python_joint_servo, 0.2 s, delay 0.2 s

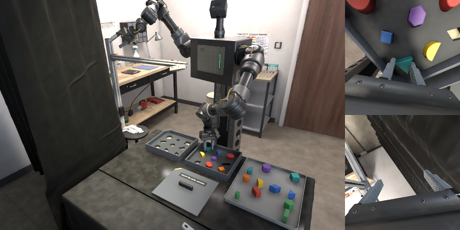R joints 161 32 -147 121 -81 -12 -131, 528 -471 657, 60 -62 -50, 80 44 41, 110. L joints 64 20 -118 113 -64 -36 60, 310 158 39, 0 0 -100, 87 -49 0, 38. Torso joints 858. Base. Camera 1201 874 815, -58 -69 -43, -75 66 -4
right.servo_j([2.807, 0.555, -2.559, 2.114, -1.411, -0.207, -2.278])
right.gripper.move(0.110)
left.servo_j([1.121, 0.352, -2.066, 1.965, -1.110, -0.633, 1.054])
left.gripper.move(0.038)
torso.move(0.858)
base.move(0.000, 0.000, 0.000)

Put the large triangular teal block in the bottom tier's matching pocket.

left.servo_j([1.118, 0.353, -2.066, 1.960, -1.106, -0.635, 1.048])
left.gripper.move(0.048)
